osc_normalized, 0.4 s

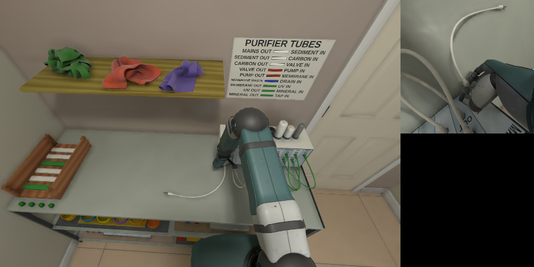R 590 47 887, 34 -55 -76, -6 79 -60, 0, tips 18 36 105, 19 58 107, 7 44 63. Base. Head 2 48. Camera 19 176 1794, 67 2 -74, 4 -100 0

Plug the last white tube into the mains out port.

[0.082, -0.004, -0.048, -0.003, 0.016, 0.022, 1.00, 0.000, 0.000, 0.000, 0.000, 0.000, 0.000, 0.000, 0.000, 0.000, 0.000, 0.000, 0.000, 0.000, 0.000]
